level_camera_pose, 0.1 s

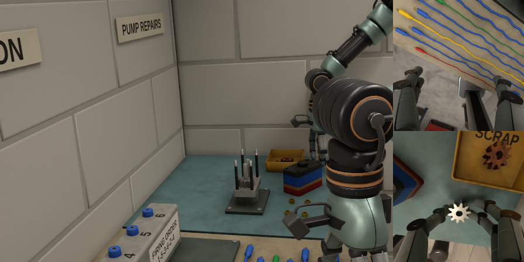R 334 480 1352, 0 100 0, 3 0 100, 36, tips 0 -23 148, 12 36 147, -12 24 146. L 158 358 487, 0 100 0, -18 0 98, 126, tips 0 75 145, 12 -74 147, -12 -74 147. Base. Camera 521, -2 26 97, 100 8 0
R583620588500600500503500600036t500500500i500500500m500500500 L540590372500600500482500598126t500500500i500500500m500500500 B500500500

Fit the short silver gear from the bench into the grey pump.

R579612584500600500494500600022t500506499m500491497
